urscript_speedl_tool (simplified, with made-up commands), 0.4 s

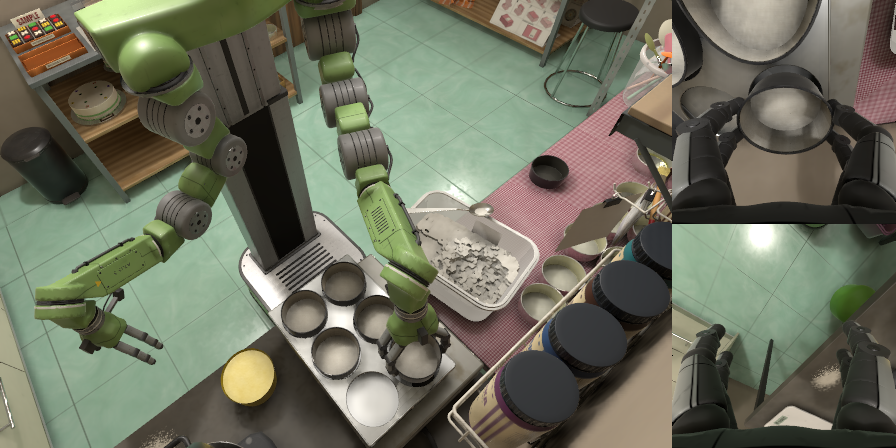R -575 935 331, 0 100 0, 97 0 -24, 126, tips 18 -74 147, 18 74 147, -18 74 147, -18 -74 147. L 87 868 276, 8 97 -21, 92 1 39, 87, tips 19 54 147, 18 -50 147, -18 -53 147, -18 56 146. Base. Camera 1032, -7 82 57, 100 8 0

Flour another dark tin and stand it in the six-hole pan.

right: speedl(in_tool([0.000, 0.000, 0.000, 0.00, 0.00, 0.00]), a=5)
right: rq_move(0)
right: set_thumb([0.000, 0.000, 0.000])
right: set_index([0.000, 0.000, 0.000])
right: set_middle([0.000, 0.000, 0.000])
right: set_ring([0.000, 0.000, 0.000])
left: speedl(in_tool([0.012, -0.001, 0.049, 0.00, 0.00, 0.00]), a=5)
left: rq_move(108)
left: set_thumb([0.000, 0.000, 0.000])
left: set_index([0.000, 0.000, 0.000])
left: set_middle([0.000, 0.000, 0.000])
left: set_ring([0.000, 0.000, 0.000])
set_base([0.000, 0.000, 0.000])
